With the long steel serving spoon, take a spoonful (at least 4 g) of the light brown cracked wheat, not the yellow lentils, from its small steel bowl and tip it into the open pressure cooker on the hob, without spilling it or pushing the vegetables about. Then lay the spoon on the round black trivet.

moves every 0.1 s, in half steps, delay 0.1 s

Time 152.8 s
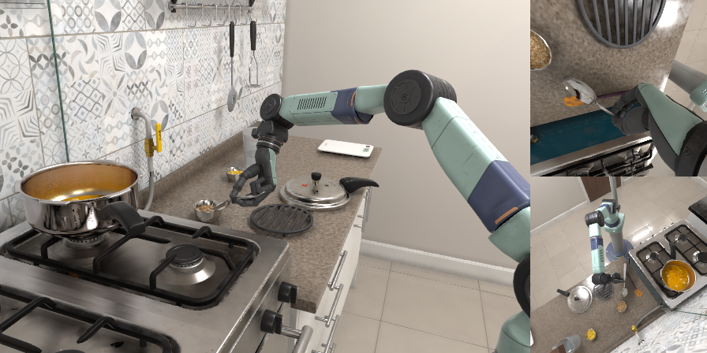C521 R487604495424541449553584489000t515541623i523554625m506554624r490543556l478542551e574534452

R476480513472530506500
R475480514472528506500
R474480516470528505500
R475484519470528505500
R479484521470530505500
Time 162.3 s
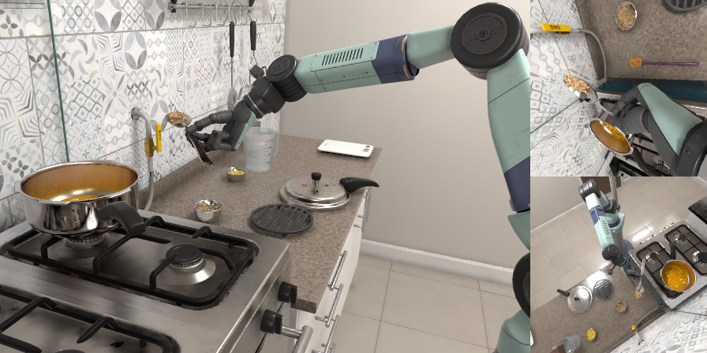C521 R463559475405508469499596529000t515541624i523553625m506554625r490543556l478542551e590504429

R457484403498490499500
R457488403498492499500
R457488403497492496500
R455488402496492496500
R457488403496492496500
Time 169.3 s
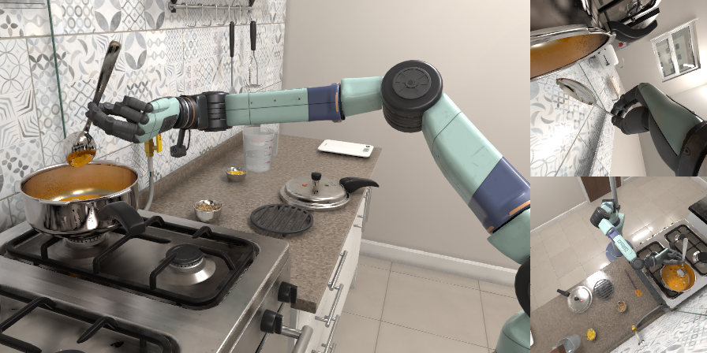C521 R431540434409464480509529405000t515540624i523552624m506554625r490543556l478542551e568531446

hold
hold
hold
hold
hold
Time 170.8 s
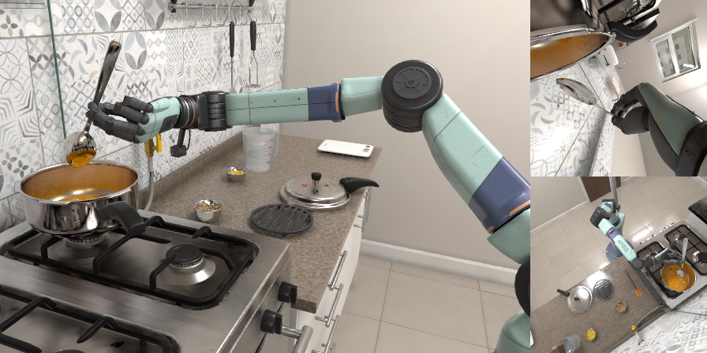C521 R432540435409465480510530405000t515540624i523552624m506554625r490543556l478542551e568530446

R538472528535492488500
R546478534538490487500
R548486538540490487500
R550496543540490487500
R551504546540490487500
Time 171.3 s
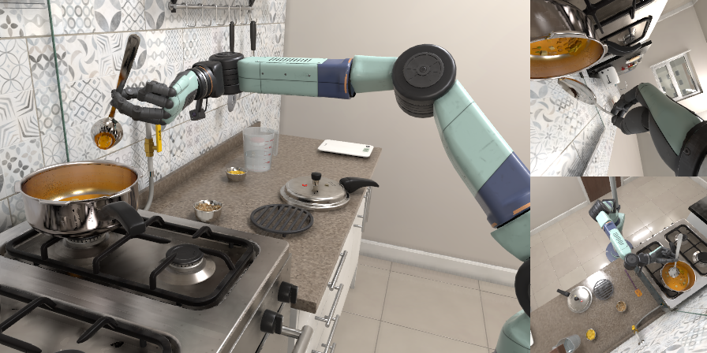C521 R441535441408481466520553418000t515540624i523552625m506554625r490543556l478542551e571523441

R555510552540490487500
R556514553540490487500
R560518559540492487500
R564522565540492487500
R569526572538492487500
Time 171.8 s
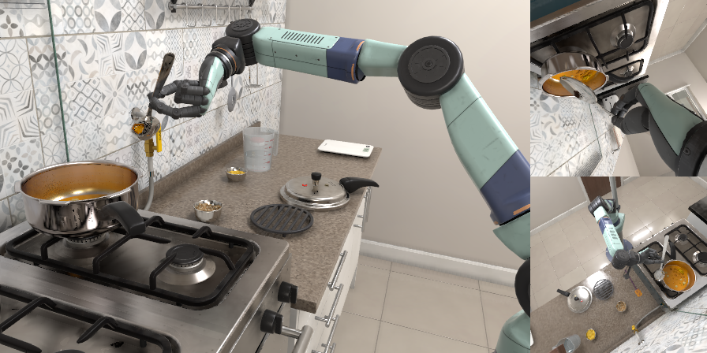C521 R454538452410504456532574441000t515541624i524553625m506554624r490543556l478542551e573519439

R572532576533490487500
R573536577530492488500
R574540580530492490500
R574542580527494491500
R573546583524494492500
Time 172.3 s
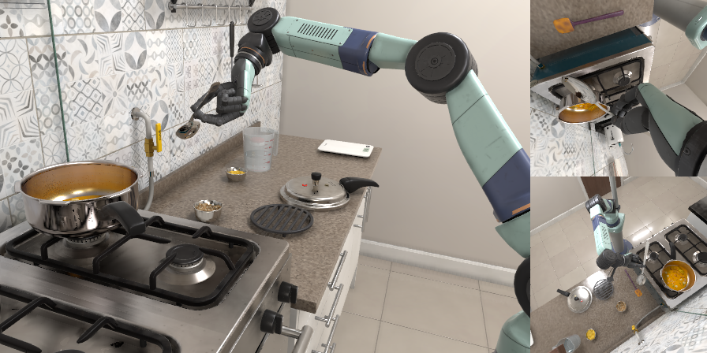C521 R472547470415525454543583465000t515541624i524553625m506554624r490543556l478542551e577518439

R573550581524494492500e526504520
R573556583524494492500
R572558580524494492500
R570562580524496492500
R570566580524496492500
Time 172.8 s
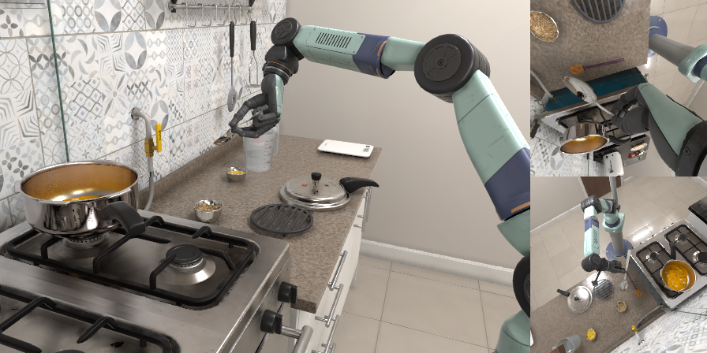C521 R489560489419539457550585484000t515541624i524553625m506554624r490543556l478542551e583518444

R569570577525494490500
R568574574527494491500
R564578570530494490500
R560584563530494488500
R554590558532492489500
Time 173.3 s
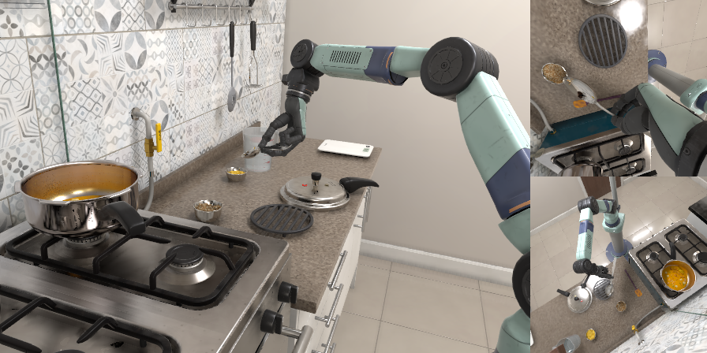C521 R506577508424553463556583504000t515541624i524553625m506553624r490543556l478542551e587519446

R548594551532492489500
R545594545532494489500
R538594537530494490500
R533592532527494491500e503502504
R527586527524494492500e499506506
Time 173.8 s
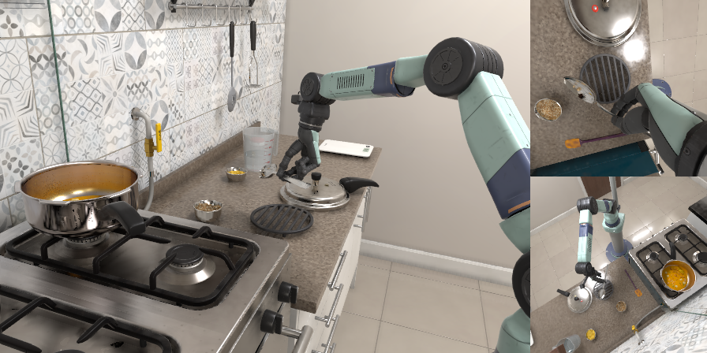C521 R518599520431568473562574528000t515541624i524553625m506553624r490543556l478542551e588519446

R522578522522496491500e496506504
R517562515519498494500
R511548510515498496500
R506528505
hold
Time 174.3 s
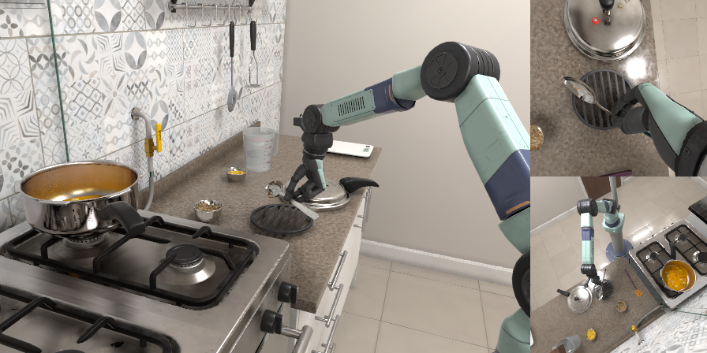C521 R523617525436575482564565541000t515541624i524553625m506553624r490543556l478542551e588520448

hold
R500498500501500498500
hold
hold
hold
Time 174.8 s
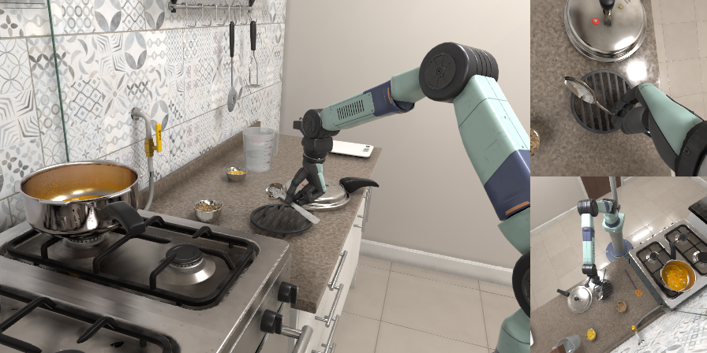C521 R523618525437576483565563543000t515541624i524553625m506553624r490543556l478542551e587521448

hold
hold
hold
R500502500
R500510500502502501500
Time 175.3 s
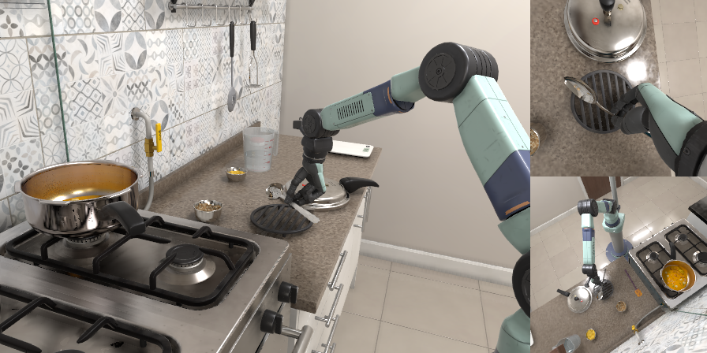C521 R523618525437576483565563543000t515541624i524553625m506553624r490543556l478542551e587521448

R500520500504502502500
R500526500505502503500
R500528500505502503500t501514495m500496498
R501528498504504502500
R501524498504504502500
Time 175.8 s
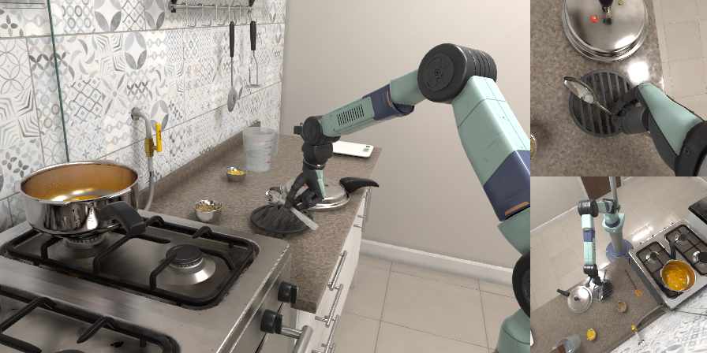C521 R523623525436575486564563544000t515541624i524553625m506553624r490543556l478542551e587521448

R500520500
R500516500502502501500
hold
hold
hold
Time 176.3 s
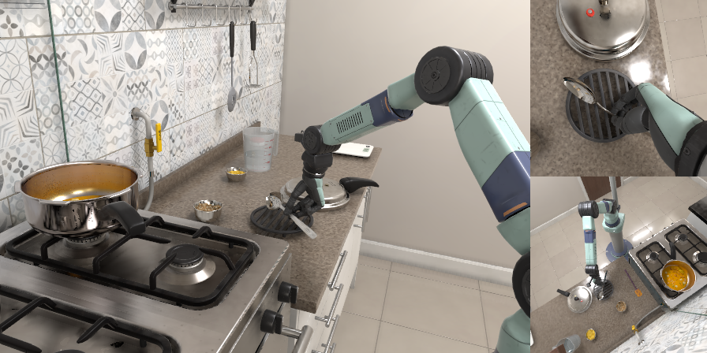C521 R523627525435575489565563543000t515541624i524553625m506554624r490543556l478542551e586522449

Rt501510496i499494497m499497498
Rt500503499i500498499m500499499
Rt500499500i500501500m500501500
Rt500497500i500503500m500503500
Rt500495500i500504500m500505500
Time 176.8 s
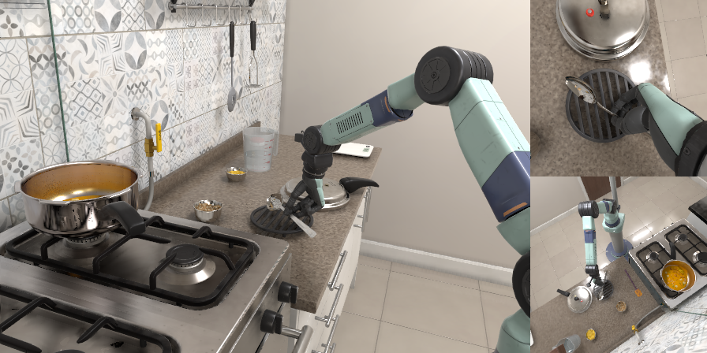C521 R523627525435575489565563543000t515540624i524555625m506554624r490543556l478542551e586522449

Rt500489500i500509500m500509501r500498504l501498502
Rt500490500i500509500r500499504l500499503
Rt500494500i499507500r500498507l501498505
Rt500499500i499502500l500499503
Ri500499500m500501500r500500503l501498503
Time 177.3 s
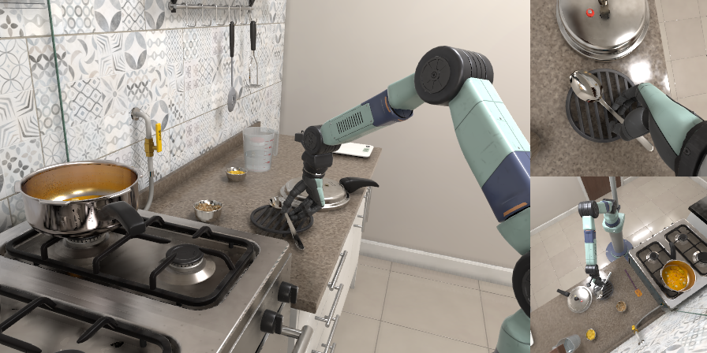C521 R523627525435575489565563543022t515528624i524566625m506564625r490541561l478540554e586522449

R500500500501500498500t500498500i500501500m500503500r500500502l501499503
R498500499505502489500i500501500r500500502
R496498498510504480500t500495500i500504500m500505500r500500502
R495496497513506473500r500500501l500500501
R496494498514508467500t500495500i500505500m500505500
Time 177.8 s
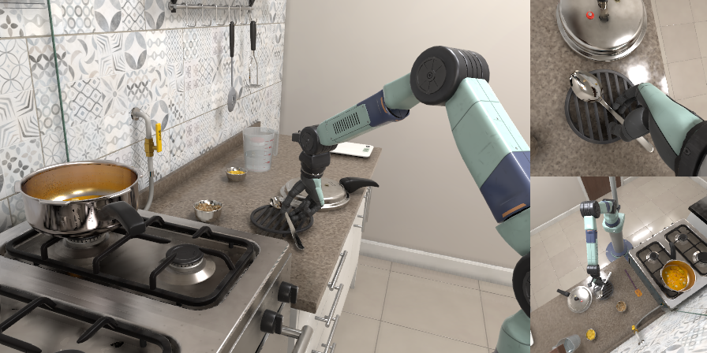C521 R523627525441580493570556544029t515525624i524569625m506569625r490540566l479539559e579522445

R495490497515508465500m500504500
R495482497515510465500t500494500i500505500m500505500
R495458497515508470500m500504500
R495432497513506473500t500494500i500505500m500505500
R501412494508504484500i500504500
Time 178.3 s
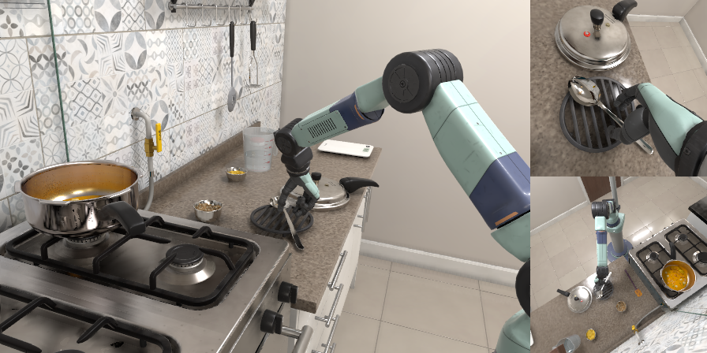C521 R523622525464593506585530544043t515518624i524575625m506576625r490540566l479539559e566522436

R504404487t500495500i500505500m500505500
R512408481498500504500i500504500
R511418479496498509500t500495500i500505500m500505500e546454478
R512434479494496513500i500504500m500504500
R509448482494496513500
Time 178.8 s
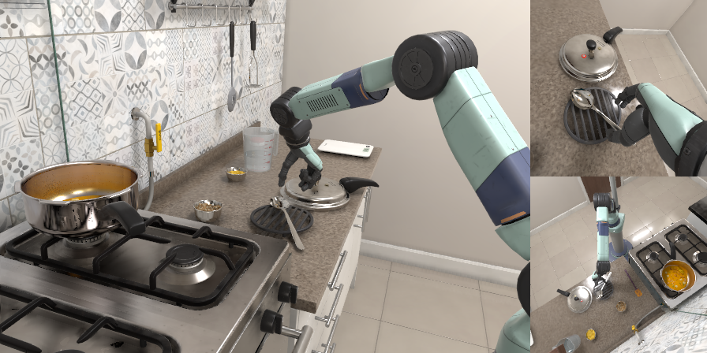C521 R524603522466594508586527544055t515512624i524582625m506582625r490540566l479539559e571514430

R506470487
R503488495
hold
hold
hold
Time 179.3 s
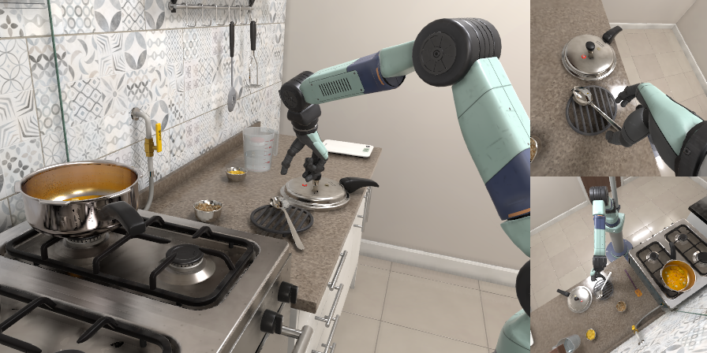C521 R525596520461592505583533545060t515510624i524584625m506584625r490540566l479539559e576509428

hold
hold
hold
hold
hold
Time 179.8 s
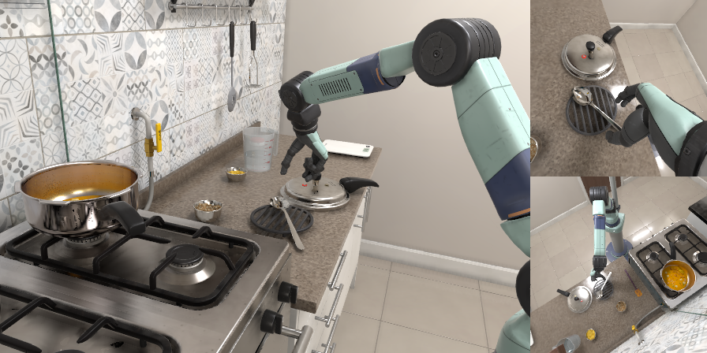C521 R525596520461592505583533545060t515510624i524584625m506584625r490540566l479539559e576509428

hold
hold
hold
hold
hold
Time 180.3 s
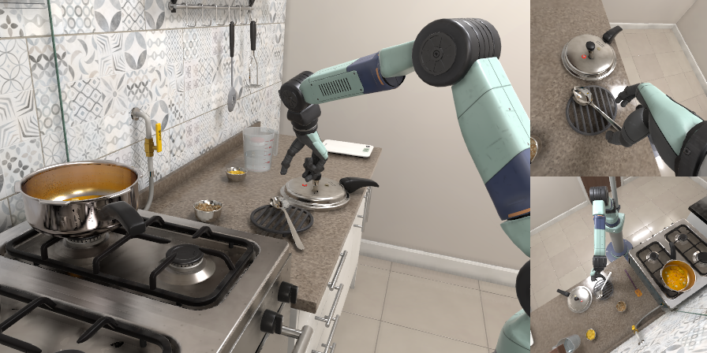C521 R525596520461592505583533545060t515510624i524584625m506584625r490540566l479539559e576509428

hold
hold
hold
hold
hold
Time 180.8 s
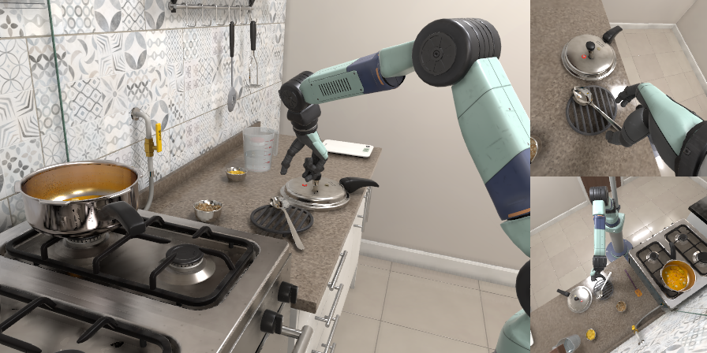C521 R525596520461592505583533545060t515510624i524584625m506584625r490540566l479539559e576509428

done
